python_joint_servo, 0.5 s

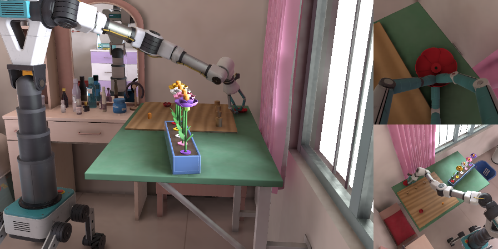R joints 67 43 123 42 127 58 -145, 481 -899 797, 50 -22 -84, -73 -62 -27, 2, tips 0 -4 199, 5 2 199, -10 6 199. Torso joints 389. Base. Camera -1352 -1036 1253, 94 21 -28, 23 -97 2
arm.servo_j([1.164, 0.758, 2.154, 0.741, 2.216, 1.008, -2.534])
arm.gripper.move(0.002)
arm.move_thumb(0.000, -0.004, 0.199)
arm.move_index(0.005, 0.002, 0.199)
arm.move_middle(-0.010, 0.006, 0.199)
torso.move(0.389)
base.move(0.000, 0.000, 0.000)

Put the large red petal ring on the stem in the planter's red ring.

arm.servo_j([1.308, 0.673, 2.034, 0.979, 2.181, 1.103, -2.489])
arm.gripper.move(0.000)
arm.move_thumb(0.000, 0.001, 0.197)
arm.move_index(-0.003, -0.002, 0.196)
arm.move_middle(-0.002, 0.001, 0.197)
